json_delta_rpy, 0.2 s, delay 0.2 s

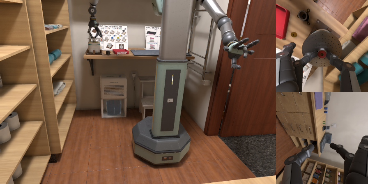R -694 -149 1045, -92 25 -30, -32 -6 95, 44, tips 0 -31 145, 23 102 129, 0 30 147, -23 102 129. L 479 633 1032, -1 0 -100, -51 86 0, 20, tips 0 20 144, 23 -78 145, 0 -18 146, -23 -87 141. Base. Camera -1508 470 1220, 92 -14 -37, -14 -99 4

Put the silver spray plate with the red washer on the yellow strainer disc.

{"left": {"position": {"x": -0.5, "y": 0.1, "z": -8.1}, "grip": 0.05, "thumb": {"thumb_x": 0.0, "thumb_y": 1.5, "thumb_z": 0.5}, "middle": {"middle_x": 0.0, "middle_y": -2.3, "middle_z": 0.7}}}
